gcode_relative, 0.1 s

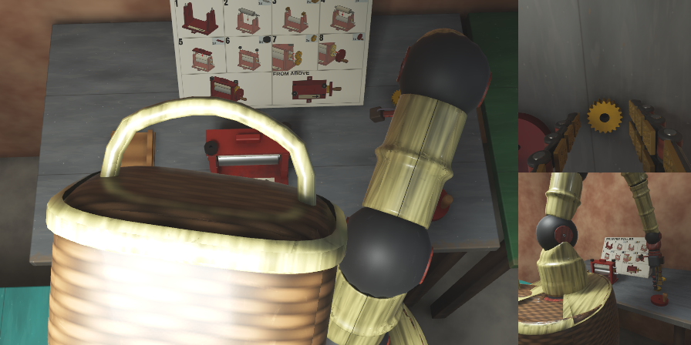R 434 -317 35, -3 -9 -100, 97 -23 -1, 58. Base. Camera -95 162 1414, 37 -10 -92, -25 -97 0

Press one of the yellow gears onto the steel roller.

G91 G1 X0.2 Y0.2 Z-1.7 A0.0 B0.0 C0.0 S29.0
